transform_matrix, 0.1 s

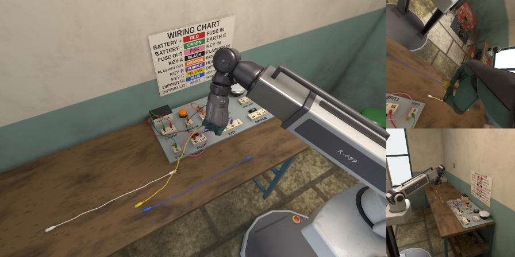R 489 359 330, 35 27 -90, -93 19 -31, 0, tips 18 37 104, 19 56 102, 7 32 70, -8 29 64, -17 31 57. Base. Camera 97 568 841, 61 -23 -76, -38 -92 -3
matrix: -0.088 -0.932 0.351 0.489 -0.942 0.192 0.274 0.359 -0.323 -0.306 -0.896 0.330; gripper: 0.000; thumb: 0.018 0.037 0.104; index: 0.019 0.056 0.102; middle: 0.007 0.032 0.070; ring: -0.008 0.029 0.064; little: -0.017 0.031 0.057
base: 0.000 0.000 0.000

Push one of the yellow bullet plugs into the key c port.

matrix: -0.125 -0.911 0.393 0.495 -0.904 0.268 0.333 0.301 -0.409 -0.314 -0.857 0.345; thumb: 0.019 0.047 0.098; index: 0.021 0.048 0.097; ring: -0.008 0.029 0.063; little: -0.016 0.031 0.057
